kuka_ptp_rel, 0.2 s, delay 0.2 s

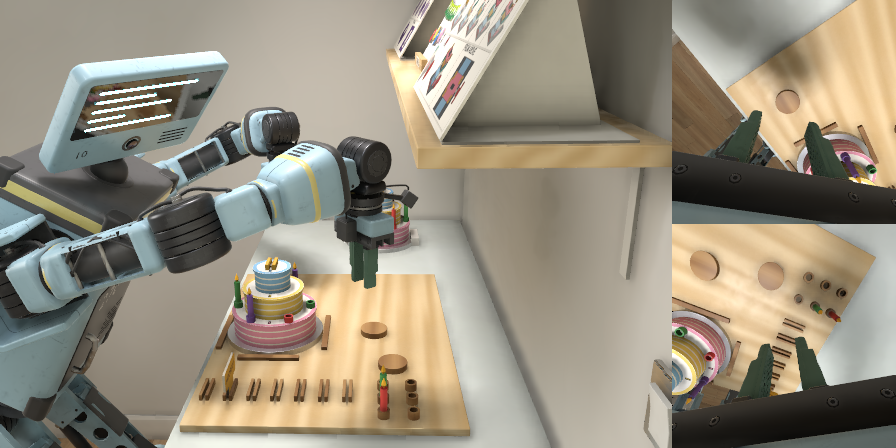R joints 140 20 -97 62 -72 100 6, 613 -159 223, 0 0 -100, 59 -81 0, 26. L joints 136 59 -83 118 108 -105 -74, 421 278 197, 1 0 -100, 71 -71 0, 50. Torso joints 384. Base. Camera 628 -1207 676, -5 95 -32, 100 5 -2

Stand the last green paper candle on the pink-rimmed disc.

R: PTP_REL {A1 -3.49, A2 1.51, A3 -0.98, A4 -0.61, A5 -1.94, A6 -3.31, A7 -0.59}
